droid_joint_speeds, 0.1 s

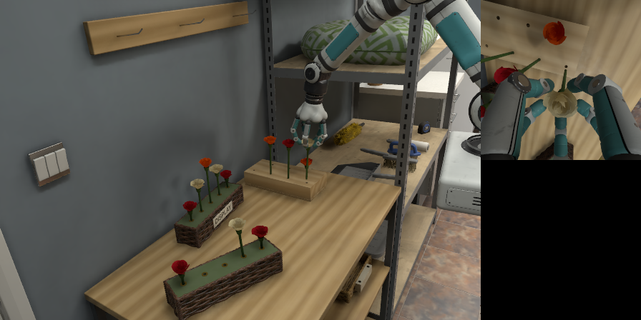R joints 17 30 103 3 39 -151, 605 -159 227, 14 -1 -99, -66 74 -10, 40, tips 0 -28 146, 26 -8 147, 16 23 147, -17 23 146, -28 -9 147. Torso joints 774. Base. Camera 144 1067 744, 48 -78 -40, -87 -49 -8

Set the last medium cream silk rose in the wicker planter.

[-0.34, -0.20, 0.10, -0.07, 0.09, 0.39, 0.84, 0.000, 0.000, 0.000, 0.000, 0.000, 0.000, 0.000, 0.000, 0.000, 0.000, 0.000, 0.000, 0.000, 0.000, 0.000, 0.000, 0.000, 0.000, 0.00]
